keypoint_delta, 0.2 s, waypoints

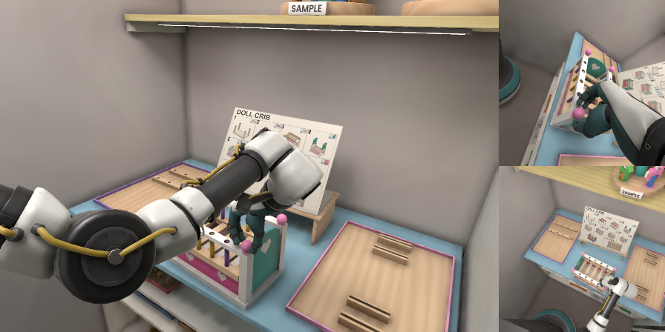R 8 419 548, 0 100 0, -66 0 75, 30, tips 15 25 124, 24 69 126, 6 70 125, -10 40 66, -21 39 59. Base. Camera 601, 1 40 92, 100 -3 0

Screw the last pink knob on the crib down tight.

R500501500495499506506499494t500504500i500494499m500496500r500500499l500500500 B500500500
